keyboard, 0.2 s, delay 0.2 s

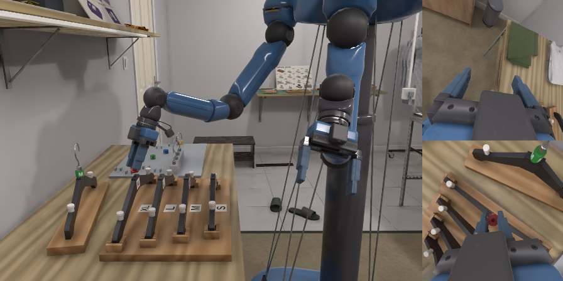R -253 354 1061, -31 90 -29, -68 0 73, 24. L 228 270 667, -25 77 -59, -96 -27 6, 94. Base. Camera 528, -1 25 97, 100 2 0

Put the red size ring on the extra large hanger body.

R> f5 x24
